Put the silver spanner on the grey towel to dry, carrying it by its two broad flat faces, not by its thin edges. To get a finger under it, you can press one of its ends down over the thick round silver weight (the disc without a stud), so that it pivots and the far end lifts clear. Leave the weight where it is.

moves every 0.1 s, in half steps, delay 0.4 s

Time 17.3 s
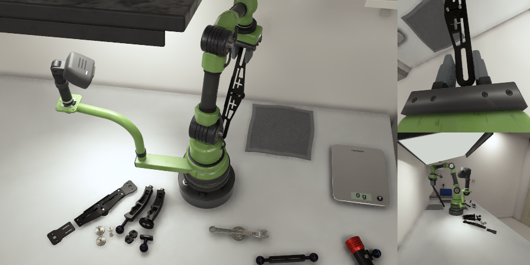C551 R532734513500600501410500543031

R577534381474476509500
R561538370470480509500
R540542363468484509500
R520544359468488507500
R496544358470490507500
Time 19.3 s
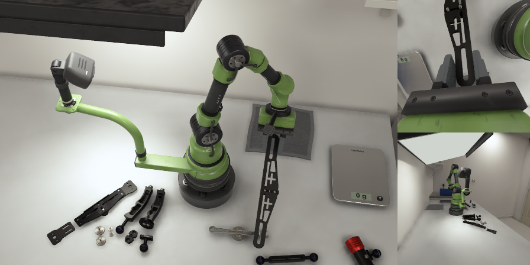C551 R546759447492591460402500519031

R506536508
R504536504
R502532502
R502524504
R502518506
R502510512
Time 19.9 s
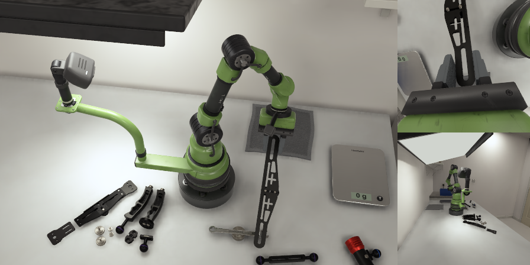C551 R547764449492591460402500519031

R501506520
R503502526
R503500528
R503498530500498500500
R499498532
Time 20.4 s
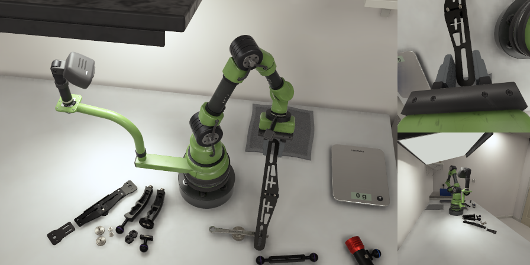C551 R547768450492591460402500519031

R497500534
R495500534500498500500
R493500534500498500500
R489500532
R487500529500498500500
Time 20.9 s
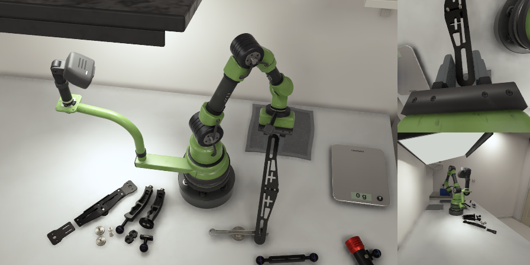C551 R547768456493591460402500518031

R487500525500498500500
R487500523
R487500521500498500500
R487498518
R489498514
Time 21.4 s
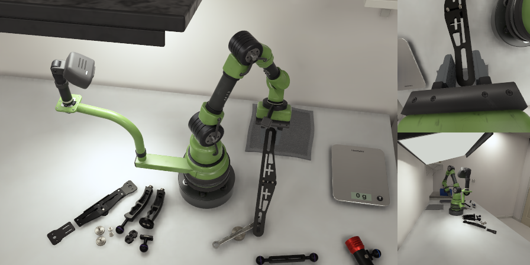C551 R546768462493591460401500517031

hold
R496500504
R498500502
hold
hold
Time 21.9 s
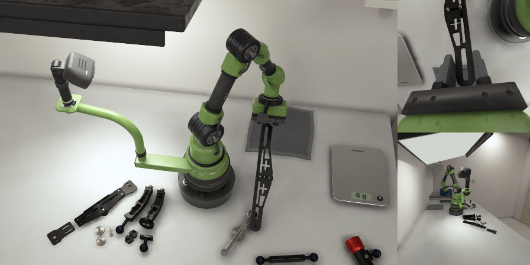C551 R544768465494591460401500516031

R508478500
R516454503
R529422513504500500500
R537400526510502498500
R540388548520504497500
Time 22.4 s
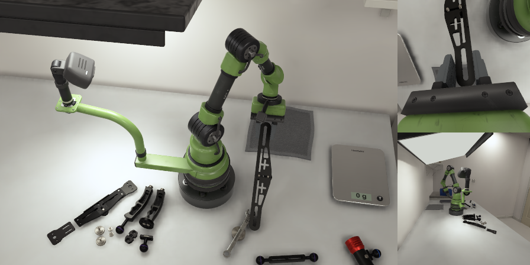C551 R543768466494591460401500516031

R535390571530508493500
R522400599536510491500
R507414620538512492500
R487430634536514491500
R468446639532518491500
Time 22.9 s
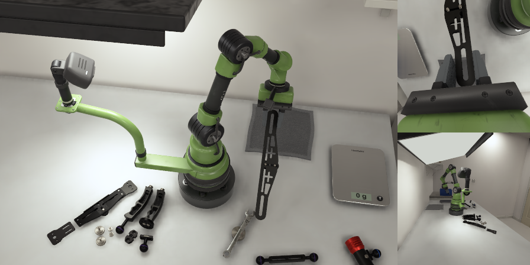C551 R550750471494594468402500518031

R446460638526520493500
R429470631522524493500
R411478617518526495500
R398484600516528495500
R389490582512530496500
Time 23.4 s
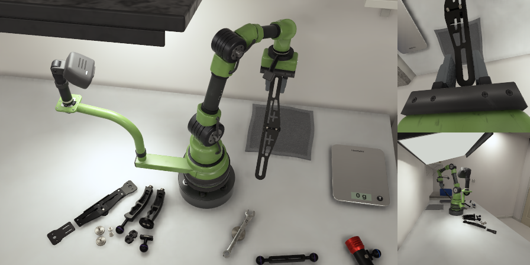C551 R549738492498599488404501526031

R383494565508530498500
R378500549504530500500
R372506537502530500500
R363514524498530502500
R357522512492530506500
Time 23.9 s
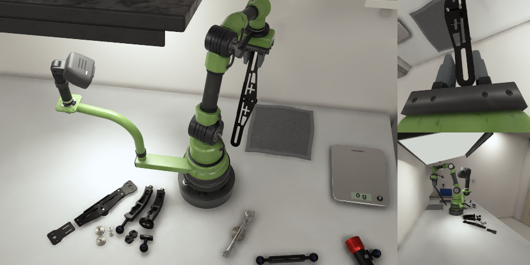C551 R532734513501600500409501542031

R352532498486528511500
R353542484479526517500
R355552470475524523500
R362560458471520527500
R370568451467518529500
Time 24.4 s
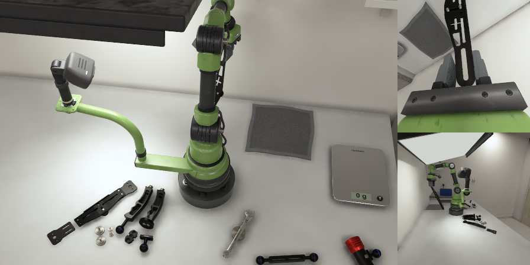C551 R507736519500600499419500559031

R378572447467514531500
R386576443465512533500
R394580442467512533500
R398584438467510535500
R405586436467510535500
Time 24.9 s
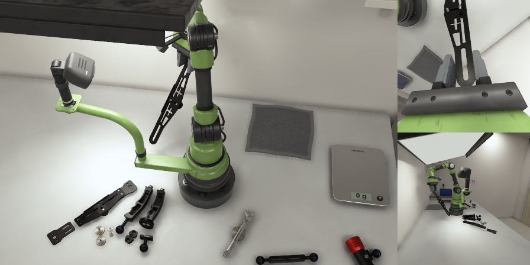C551 R479747512482597482429500570031

R409588432469508533500
R415586430469506533500
R419584427471506531500
R425580423473506529500
R429576419477504525500
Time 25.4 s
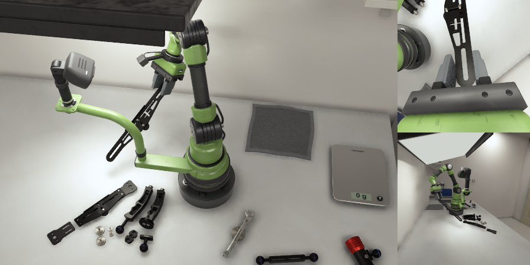C551 R461761502462586466433499574031

R431574413477504523500
R432574407479502523500
R430576401481502521500
R430580399483502519500
R430582399485502515500
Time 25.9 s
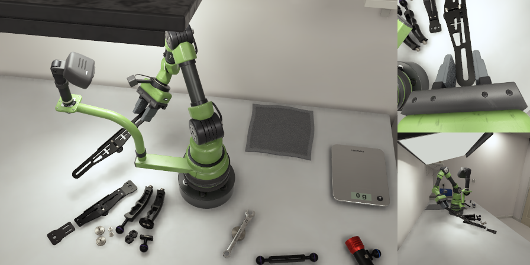C551 R444777487444568453435500576031

R438580409487500514500
R445576424492500510500
R456566440
R466556455
R475546465498500502500
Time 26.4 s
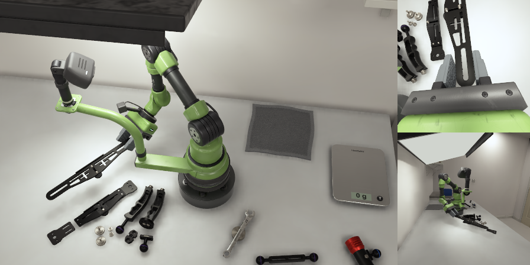C551 R432790470436556447436500577031

R481538473
R487534481
R488528488
R492520492
hold
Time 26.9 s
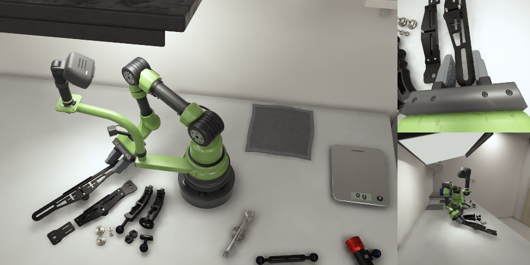C551 R424802460434552446436500577031

hold
R500502500
hold
hold
R500502500500500500521
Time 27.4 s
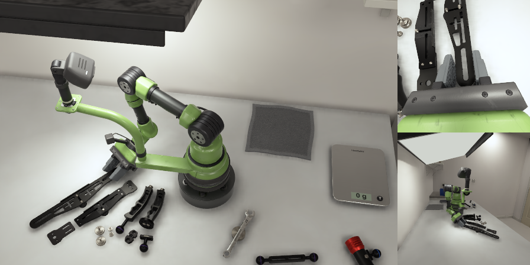C551 R422806458434551446437500577031

hold
hold
hold
R502496502
R506490504
R516478513502500498500
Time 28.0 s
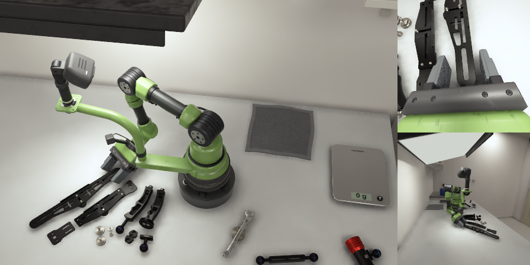C551 R422806458434551445436500577052

R527464523
R541456538504500494508
R550450552504500492500
R546458552506500492500
R533472537
hold
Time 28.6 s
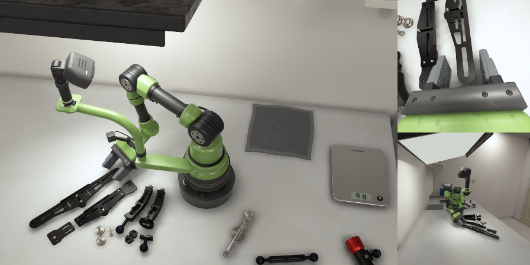C551 R425802461434552446437500577060

hold
hold
hold
hold
hold
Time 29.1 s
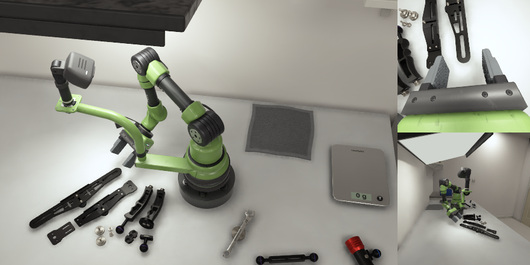C551 R431797468436556448437500577060

R505478520502498510500
R512456541503498518500
R527428565509496530500
R543412578513494537500
R565408581516490539500
R581410579521488537504
R597422570521486535500
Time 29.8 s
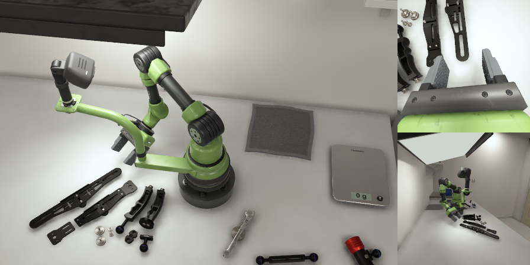C551 R433792472433552448436494577060

R608436558523484531506
R618450545521480529500
R625464533521476527508
R629476523521474527500
R634486513519472527507
